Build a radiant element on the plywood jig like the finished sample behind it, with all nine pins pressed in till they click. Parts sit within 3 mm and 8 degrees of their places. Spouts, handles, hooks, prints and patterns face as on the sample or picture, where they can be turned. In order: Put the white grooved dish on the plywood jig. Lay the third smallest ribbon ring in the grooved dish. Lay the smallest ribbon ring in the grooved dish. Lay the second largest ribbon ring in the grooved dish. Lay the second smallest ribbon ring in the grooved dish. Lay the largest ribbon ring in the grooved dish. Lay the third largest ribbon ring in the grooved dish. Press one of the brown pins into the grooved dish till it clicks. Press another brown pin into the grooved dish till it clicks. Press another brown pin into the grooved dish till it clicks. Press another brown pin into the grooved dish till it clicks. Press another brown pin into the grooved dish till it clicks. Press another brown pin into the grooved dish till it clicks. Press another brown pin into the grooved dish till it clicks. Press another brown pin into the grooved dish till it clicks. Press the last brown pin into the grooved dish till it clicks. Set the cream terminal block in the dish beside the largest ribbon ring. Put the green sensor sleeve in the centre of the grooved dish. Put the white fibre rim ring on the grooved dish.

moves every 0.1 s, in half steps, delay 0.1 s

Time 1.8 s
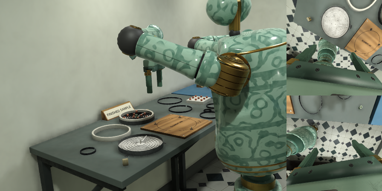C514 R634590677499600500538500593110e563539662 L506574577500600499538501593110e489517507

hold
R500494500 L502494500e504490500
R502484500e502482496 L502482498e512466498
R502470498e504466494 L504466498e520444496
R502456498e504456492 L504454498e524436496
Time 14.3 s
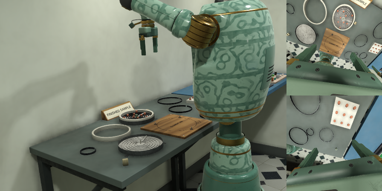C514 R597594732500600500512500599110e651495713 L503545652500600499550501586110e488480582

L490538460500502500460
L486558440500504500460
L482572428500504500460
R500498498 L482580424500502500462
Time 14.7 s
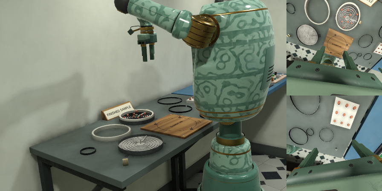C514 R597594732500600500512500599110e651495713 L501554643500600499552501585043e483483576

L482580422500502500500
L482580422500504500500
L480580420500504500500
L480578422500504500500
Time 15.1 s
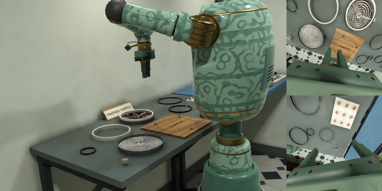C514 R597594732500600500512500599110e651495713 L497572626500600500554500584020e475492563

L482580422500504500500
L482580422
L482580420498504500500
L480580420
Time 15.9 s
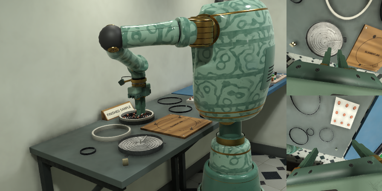C514 R597594732500600500512500599110e651495713 L489607592500600500559500581020e470515534

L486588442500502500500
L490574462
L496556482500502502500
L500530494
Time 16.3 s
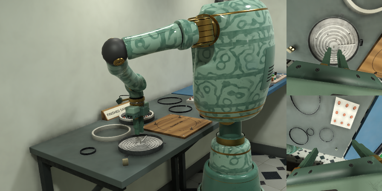C514 R597594732500600500512500599110e651495713 L486624582500600500560500580020e473526525

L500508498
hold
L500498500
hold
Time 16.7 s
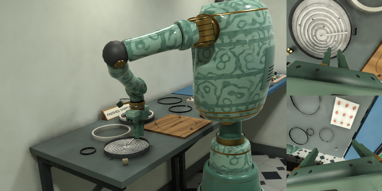C514 R597594732500600500512500599110e651495713 L486627582500600500560500580020e473528525

hold
R500518500500500500460 L496480498
R502542500500500500460 L486464494
R502566500500500500460 L458466486
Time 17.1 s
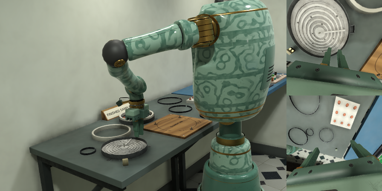C514 R597597732500600500512500599086e651496714 L485624581500600500560500580020e473528525

R502580500502500500460 L434480478
R502590498502500500460 L430504476
R502590498502500500485 L440526480
R502590500 L464536488
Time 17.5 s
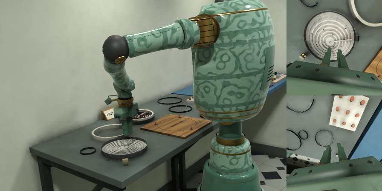C514 R597614732500600500512500599017e648507718 L473622577500600500560500580020e475524519

R502584500 L486534496500500500500
R502564500500500500500 L496522498
R500542498 L500508498
R500520498
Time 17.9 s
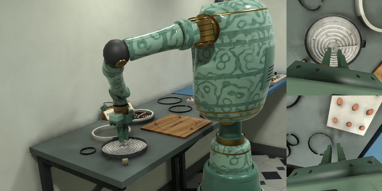C514 R597630732500600500512500599017e644520721 L469628576500600500560500580020e475527521

hold
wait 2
R500500500
L500500500
L500510498
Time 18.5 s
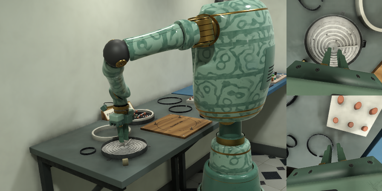C514 R597632732500600500512500599017e643522721 L469628576500600500560500580020e475527521

L500518496
L500522496
L500520498
hold
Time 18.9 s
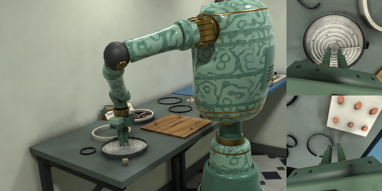C514 R597632732500600500512500599017e643523721 L469632576500600500560500580020e475529521

hold
L500500500
L500500498500500500480
hold
hold
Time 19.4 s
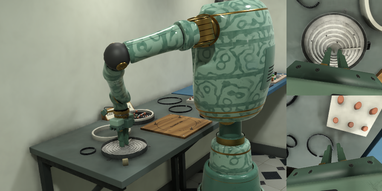C514 R597632732500600500512500599017e643523721 L469633576500600500560500580008e475530522

hold
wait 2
L500472500
L504446504500502500500
L524432526500512500500
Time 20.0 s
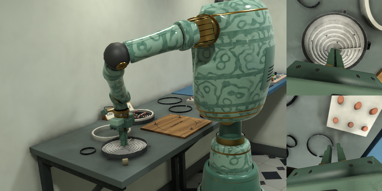C514 R597632732500600500512500599017e643523721 L469631575500600500560500580003e475529521

L546432550500524500500e488466522
L562450568500532500500e482480548
L572476576500538500500e480496570
L576492578500540500500e480504586
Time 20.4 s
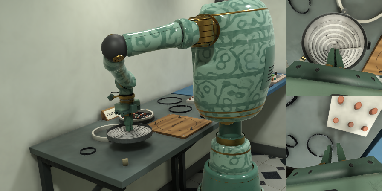C514 R597632732500600500512500599017e643522721 L477618585500600500572500570003e473523525

L574496578500540500500
L576498580500540498500
L576498580502540498500
L576498580502538500500
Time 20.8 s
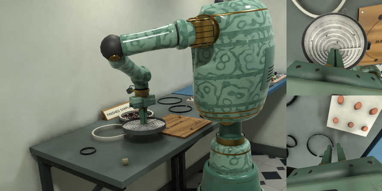C514 R597632732500600500512500599017e643523721 L493618601500600499589501545003e470525545

L574498578500538500500
L576498578500540500500
L574498578502540500500
L574498578500538500500
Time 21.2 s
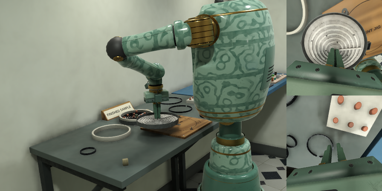C514 R597632732500600500512500599017e643523721 L510618618500600499599500517003e473528567

L574500578500538498500
L570508572500536498500
L562516564502532500500
L544526546502524500500
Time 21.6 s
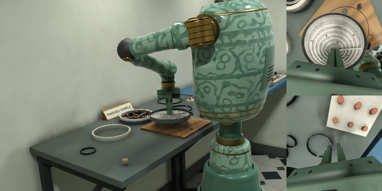C514 R597632732500600500512500599017e643523721 L525619635500600499599500489003e482532587

L524532524502514500500
L508524508
hold
hold
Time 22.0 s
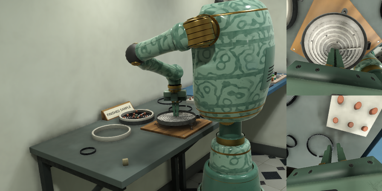C514 R597632732500600500512500599017e643523721 L532625641500600500597500477003e488537593

hold
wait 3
L498498498
hold
hold
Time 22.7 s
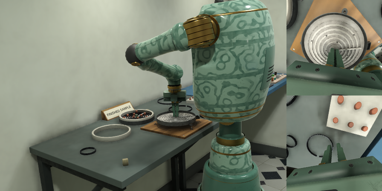C514 R597632732500600500512500599017e643523721 L531625641500600500597500477003e488537593

hold
L502506500
L504514502
L504516502
L502514500
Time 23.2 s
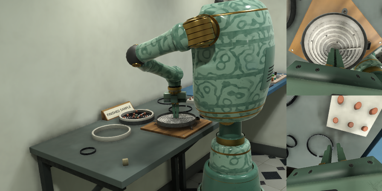C514 R597632732500600500512500599017e643523721 L532627642500600500597500477003e489539593

L502512498
L500512498
hold
hold
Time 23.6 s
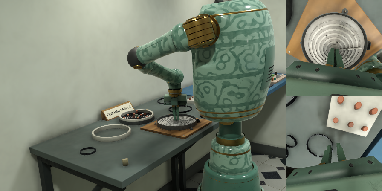C514 R597632732500600500512500599017e643523721 L532630641500600500597500477003e490541593

hold
hold
L502498500
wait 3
L502500500500500500513
hold
hold
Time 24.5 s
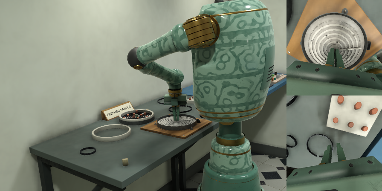C514 R597632732500600500512500599017e643523721 L532630642500600500597500477016e490541593

hold
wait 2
R498508494
R498518490
R498520492
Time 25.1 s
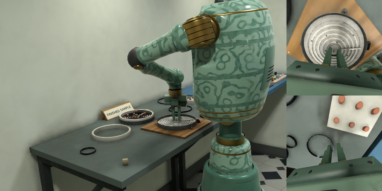C514 R596634731500600500512500599017e643523721 L532630642500600500597500477016e490541593

R500518496
R500510498
hold
hold
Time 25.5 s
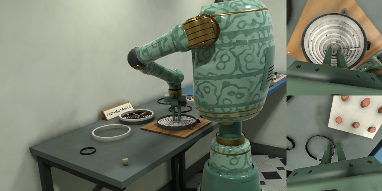C514 R596637730500600500512500599017e642526721 L532630642500600500597500477016e490541593

R500498498500500500483
hold
hold
R500500500
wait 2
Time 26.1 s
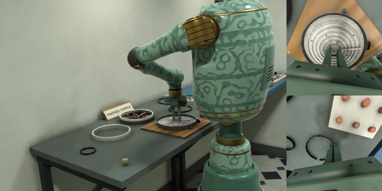C514 R596637730500600500512500599003e642526721 L532630642500600500597500477016e490541593

R500476500500500500504 L500476498
R498450498 L494452496
R486426484500496500500 L470440480500490500500
R472418468500492500500 L444444460500478500500
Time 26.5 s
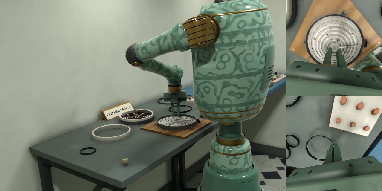C514 R596630730500600500512500599003e643522721 L531624641500600500597500478016e488538593

R454434446500486498500 L424462446500472500500
R438456430498482498500 L414482440500468500500
R428478422498478500500 L410494440498466500500
R428492418500478500500 L410498440498466500500
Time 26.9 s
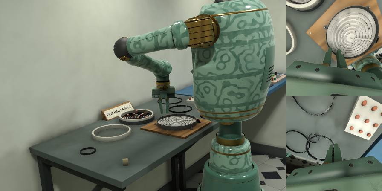C514 R585617718501600500501500600003e644518721 L514617630500600500600500500016e478529580

R428498418500478500500 L410500438500466500500
R428500418500478500500e446580506 L410500436500466500500
R428502416500478500500 L410500436500464500500
R428500418500478500500 L410500438500466500500
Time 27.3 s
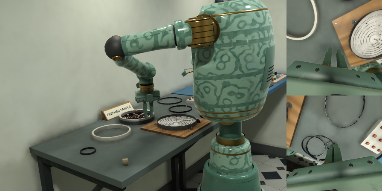C514 R570616700500600501484499599003e635534722 L495617616500600500597500525016e471526560

R428500418498478500500 L410500438498466500500
R428500416498478500500 L410500438498466500500
R428502418500478500500 L410500438500466502500
R430500418500478500500 L410498438500466502500
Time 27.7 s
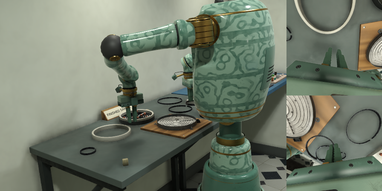C514 R554617683500600501468500595003e618551721 L476617603501600500587500549016e470524543

R430500418500478500500 L410498438500466500500
R428500418500478500500 L410498438500466500500
R428504418500478500500 L410500438500466500500
R432510420500478500500 L410500438500466500500e506496474
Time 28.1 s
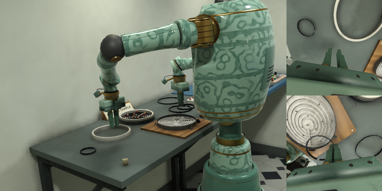C514 R538617666501600501453499588003e596562713 L456617590500600500572500570016e471524531

R440518430498480500500 L412500438500466502500
R452526444498484502500 L412502440500466502500
R470536464500490502500 L418514442500468500500
R486538482500494502500 L424526446500470500500
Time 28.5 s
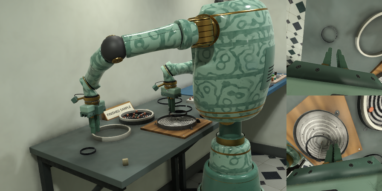C514 R526621652501600501441499581003e579568702 L437617577500600501552499585016e472524527

R496526494 L442542458498476502500
L460552474498484502500
R502500500 L480554488500492502500
L492548496
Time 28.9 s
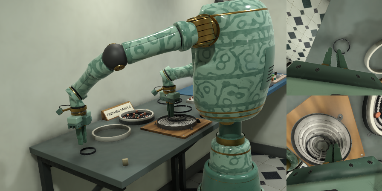C514 R525626650500600501440499580003e578570699 L425627569501600500538500593016e473531531

L500528498
hold
L502500502
hold
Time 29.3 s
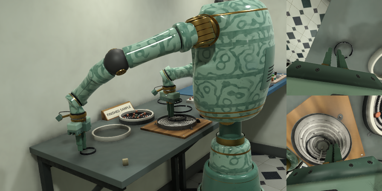C514 R525626650500600501440499580003e579570699 L425632569500600500537500593016e473536533

R500502500
R498510502500498500500
R496516504500496502500
R496518502e510512490
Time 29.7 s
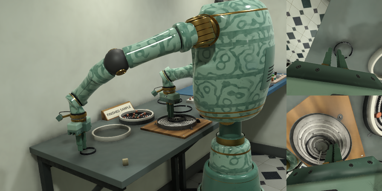C514 R525627651500600501439499579003e579571699 L425632569500600500538500593016e473536533

R498516500
R500510500
hold
hold
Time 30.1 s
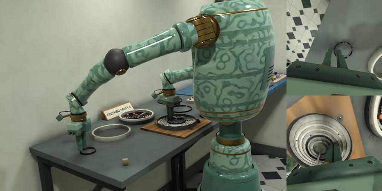C514 R524630651499600501438499579003e580573697 L425632569500600500538500593016e473536534

R502500500500500500510
R502500500500500500506
hold
R500500500
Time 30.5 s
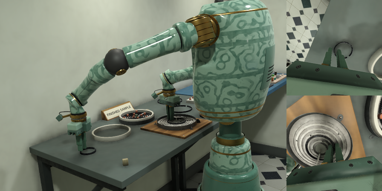C514 R524630651499600501438499579009e580573697 L425632569500600500538500593016e473536534

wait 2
R500474500
R504450504500498500500
R526442522500486500500
R552448540500474498508
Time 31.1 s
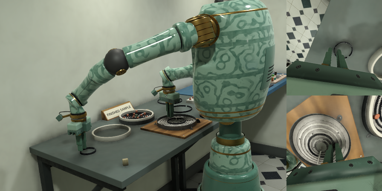C514 R524625651499600501438499578009e579570699 L425632569500600500538500593016e473536534

R572464552498466498500
R578484558498464500500
R580496560500462500500
R580498560500462498500
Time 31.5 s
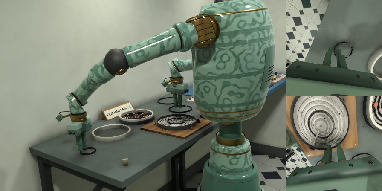C514 R538617661499600500422499562017e592564711 L425632569500600500538500593016e473536534

R580498560500462498500
R580500560500462498500
R580500560500462498500
R580498560500462500500
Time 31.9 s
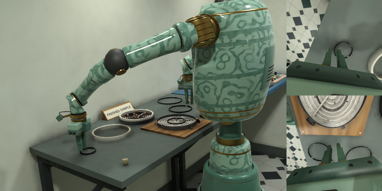C514 R555617674500600500407499538017e612555719 L425632569500600500538500593016e473536534

R578498560500462500500
R578500560500460498500
R578510560500462498500
R576520556500464500500
